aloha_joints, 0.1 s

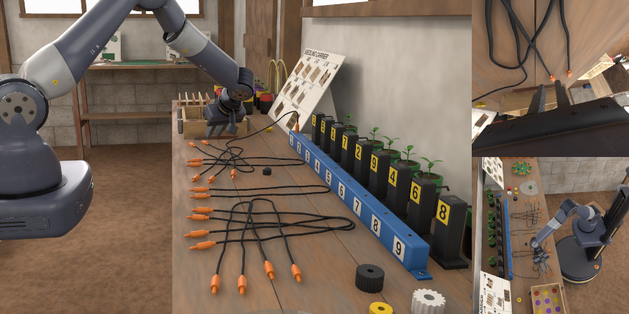R joints -25 56 71 50 64 64, 484 363 49, -28 63 -73, -92 -40 1, 21. Torso joints 484. Base. Camera 391 -924 373, 12 95 -30, 99 -12 0
[-0.429, 0.973, 1.246, 0.877, 1.109, 1.109, 0.19, 0.484, 0.000, 0.000, 0.000]

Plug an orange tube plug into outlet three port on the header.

[-0.426, 0.972, 1.265, 0.904, 1.097, 1.086, 0.19, 0.484, 0.000, 0.000, 0.000]
